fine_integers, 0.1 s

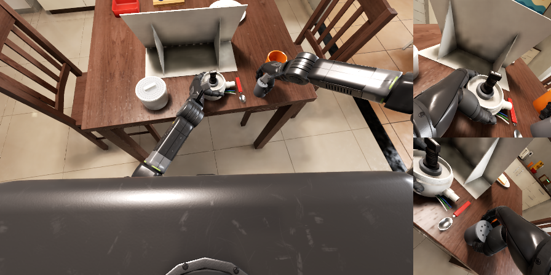R 515 -245 51, 0 0 -100, 96 29 1, 47, tips 15 15 125, 21 78 126, 4 77 126, -12 70 122, -27 73 109. L 520 -41 51, 48 -70 -53, -83 -56 -2, 96, tips 16 9 123, 22 -108 123, 5 -107 126, -11 -104 122, -28 -101 104. Base. Camera 50 -3 655, 37 -1 -93, -3 -100 0
51462,-24548,5122,18764,25180,88,4728,1521,1534,12453,2132,7781,12563,393,7745,12575,-1247,7047,12203,-2749,7265,10927,52015,-4090,5069,21282,-11441,11930,9600,1563,925,12323,2220,-10816,12293,491,-10701,12560,-1143,-10370,12199,-2829,-10086,10375,0,0,0

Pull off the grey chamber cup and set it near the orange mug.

51471,-24532,5033,18788,25194,46,3461,1522,1521,12453,2130,7833,12613,390,7744,12576,-1249,7042,12206,-2743,7270,10926,51964,-4149,4735,21267,-11276,11797,8387,1491,-3263,12315,1719,-7869,12792,597,-8496,12707,-950,-9244,12375,-2832,-10094,10371,-3,2,2
